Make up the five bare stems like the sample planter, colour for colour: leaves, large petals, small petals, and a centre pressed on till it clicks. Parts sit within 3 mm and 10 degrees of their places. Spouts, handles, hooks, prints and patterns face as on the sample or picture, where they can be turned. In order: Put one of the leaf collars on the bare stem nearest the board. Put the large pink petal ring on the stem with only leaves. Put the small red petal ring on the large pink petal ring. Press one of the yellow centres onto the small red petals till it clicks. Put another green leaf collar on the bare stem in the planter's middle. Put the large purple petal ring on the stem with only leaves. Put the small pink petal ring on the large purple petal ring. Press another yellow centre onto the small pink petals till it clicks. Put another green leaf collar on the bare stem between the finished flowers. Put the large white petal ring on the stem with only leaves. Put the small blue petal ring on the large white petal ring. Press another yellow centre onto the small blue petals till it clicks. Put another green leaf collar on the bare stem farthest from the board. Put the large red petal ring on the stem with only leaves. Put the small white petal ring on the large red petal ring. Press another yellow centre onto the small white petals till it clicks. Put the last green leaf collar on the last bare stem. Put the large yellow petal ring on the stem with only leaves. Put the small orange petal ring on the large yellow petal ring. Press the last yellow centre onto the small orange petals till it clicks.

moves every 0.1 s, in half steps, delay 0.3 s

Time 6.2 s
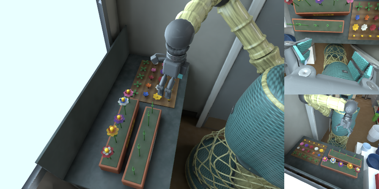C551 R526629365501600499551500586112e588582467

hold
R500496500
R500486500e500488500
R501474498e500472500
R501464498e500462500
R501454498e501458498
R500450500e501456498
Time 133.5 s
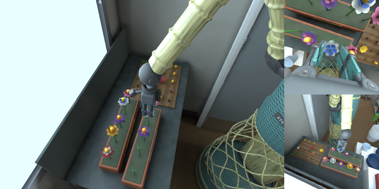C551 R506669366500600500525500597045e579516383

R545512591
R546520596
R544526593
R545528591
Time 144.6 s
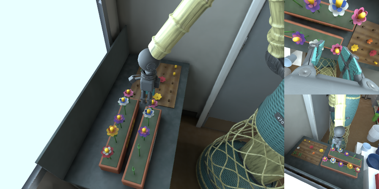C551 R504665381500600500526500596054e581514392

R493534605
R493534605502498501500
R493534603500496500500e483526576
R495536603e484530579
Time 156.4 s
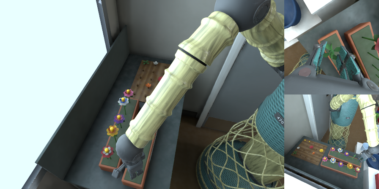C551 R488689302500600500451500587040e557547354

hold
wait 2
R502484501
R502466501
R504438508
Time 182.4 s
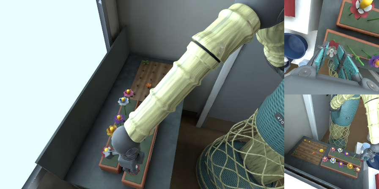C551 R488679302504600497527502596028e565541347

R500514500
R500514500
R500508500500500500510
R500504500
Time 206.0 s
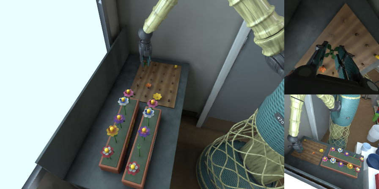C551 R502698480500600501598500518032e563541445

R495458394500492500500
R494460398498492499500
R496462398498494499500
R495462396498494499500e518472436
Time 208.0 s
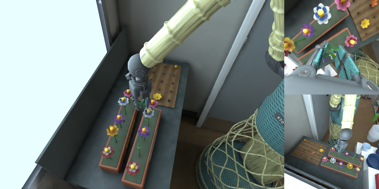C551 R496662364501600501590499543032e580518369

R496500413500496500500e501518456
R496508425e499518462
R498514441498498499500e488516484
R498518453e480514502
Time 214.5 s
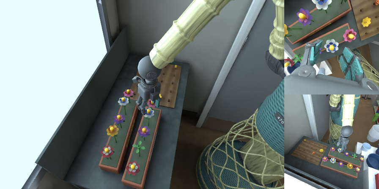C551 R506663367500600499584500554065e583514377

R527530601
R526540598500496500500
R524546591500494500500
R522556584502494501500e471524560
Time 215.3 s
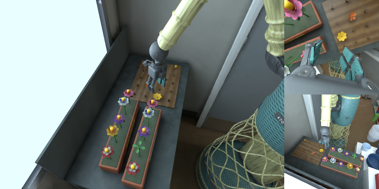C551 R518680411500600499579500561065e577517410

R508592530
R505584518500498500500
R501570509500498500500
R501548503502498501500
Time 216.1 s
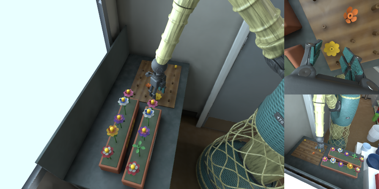C551 R520711422500600501577499564065e556538418

R500498500
hold
hold
R503512499498498499500
R504526499
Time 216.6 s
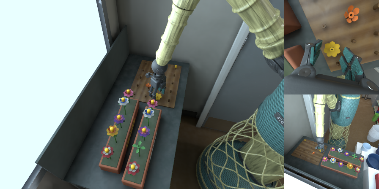C551 R521712422500600501577500564065e556538418

R504530501500498500500
R503522499
R501510498
hold
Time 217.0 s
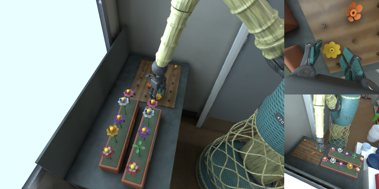C551 R521715422500600500576500565065e555540419

hold
R500500500500500500473
hold
hold
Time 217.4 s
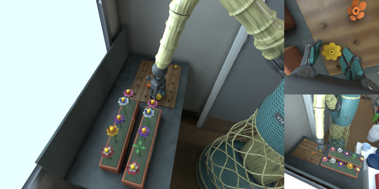C551 R521718422500600500576500565065e553543419

hold
hold
hold
hold
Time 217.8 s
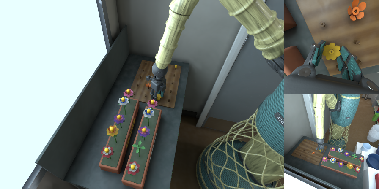C551 R521718422500600500576500565046e553543419

hold
R500490500
R501476498
R501448496500498500500
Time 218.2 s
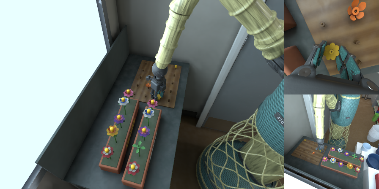C551 R521717422500600500576500565041e553543419

R500422492500494500500
R497402482500492500500e564430497
R494394473500490500500
R489396461501488498500
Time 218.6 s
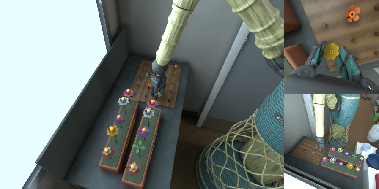C551 R521707422500600500575500566041e560534419

R484404449501486498500
R478414435500486500500
R476420423500484500500
R474432416501484498500
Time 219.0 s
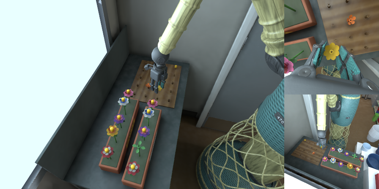C551 R519687415500600500569500572041e571522416

R470442409498484499500
R468452402498484499500e514490469
R468458400498484499500e504496466
R466466399500482500500e498502460
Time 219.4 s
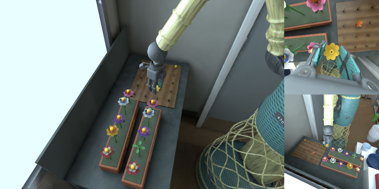C551 R513671398500600501560499580041e581514407

R465472397499482502500
R466480395497484501500
R466484395498484499500
R466488393500484500500
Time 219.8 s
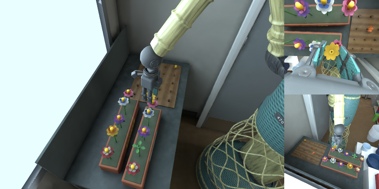C551 R506662376501600501549499587041e583513397

R466492393500486500500
R466496399497488501500
R468502406497488501500
R473506418497490501500
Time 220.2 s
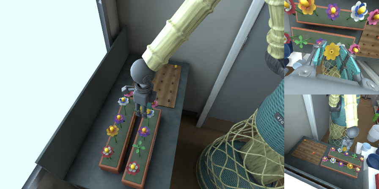C551 R498659353501600501538499592041e579516386

R478510430500492500500e477526468
R482512442500494500500
R485516455499496502500
R491520470
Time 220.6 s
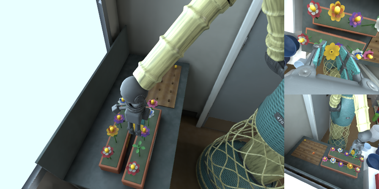C551 R491660331501600500530499595041e573523373

R493520481498498499500
R497512491
hold
R502498501499500502500
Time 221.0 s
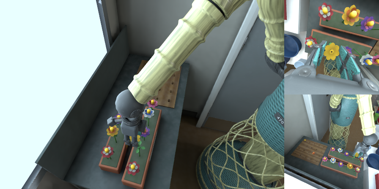C551 R488664324501600500528500596041e569528368

hold
R500500500
hold
hold
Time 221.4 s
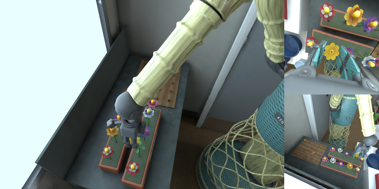C551 R488664324500600499528500596041e569528368

R509502497
R518506495
R523508494
R523512494
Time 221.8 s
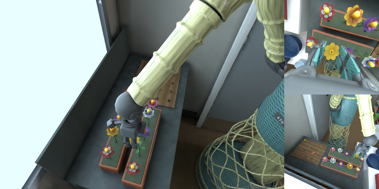C551 R488664324500600499528500596041e569528368

R514514496
R507518498
R504522499
R502522501
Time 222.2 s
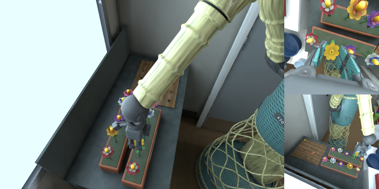C551 R493667322500600500528500596041e570527367

R500512500
hold
hold
hold
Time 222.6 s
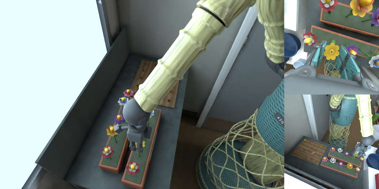C551 R493671322500600500528500596041e569529366

R500506500
R500514500
R500518500
R500520500
R500516500
R500510500500500500510
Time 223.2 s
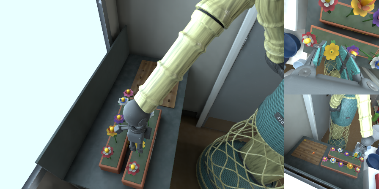C551 R493673322500600500528500596041e568530365

R500504500500500500509
hold
hold
R501498498500500500514
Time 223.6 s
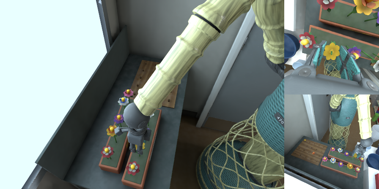C551 R493676323500600499528500596047e566531364

hold
hold
hold
hold
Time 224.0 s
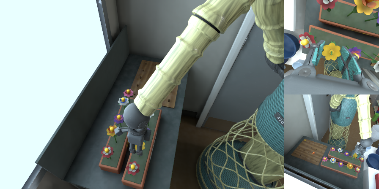C551 R493676322500600500528500596054e566531364

hold
R501486503
R502470507
R504458522500498500500
R506456542500498500482
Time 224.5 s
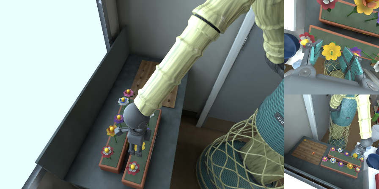C551 R493675323500600500528500596064e567531365

R506458567500498500500
R510464589502496501500
R510472602502494501500e515470578
R511482606501494498500e509476585
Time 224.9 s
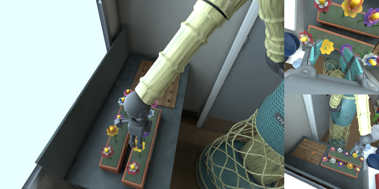C551 R494666331500600499526501596051e572524372

R512494609501494498500e511482579
R512500609500492500500
R513504607502492501500
R510506608503492499500
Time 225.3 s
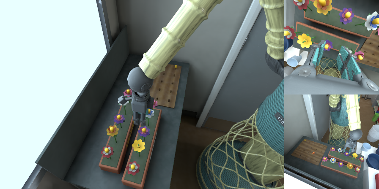C551 R497662355500600499522500598046e575518390

R510514608503492499500
R510520608502492501500
R512524604502492501500
R512528602501492498500e498512573
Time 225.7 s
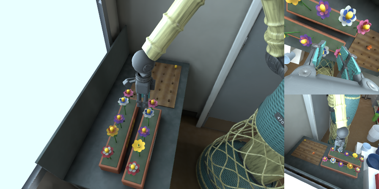C551 R500664378500600500516500599046e577517407

R511534600501492498500e494518572
R508540601502492501500e494520565
R510546597502492501500e492524560
R511550593502494501500e489528557
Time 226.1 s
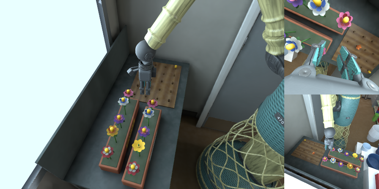C551 R502669399501600499510501599046e577519419

R509554591502494501500
R509560586502492501500
R508566582502492501500
R508572576502494501500
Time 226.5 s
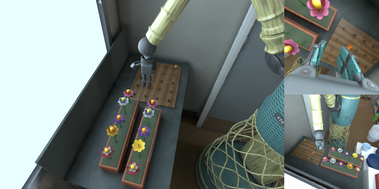C551 R504680420500600500505500600046e576524434

R506570563502496501500
R506570554502496501500
R505566539500496500500
R504558528
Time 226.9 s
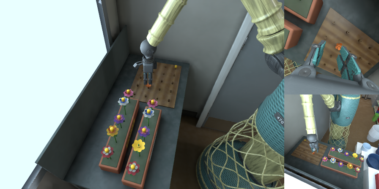C551 R506695438500600500499500600046e571533445

R502542515502498501500e480530511
R501526504e486518504
R502510501e492508500
Re498502499
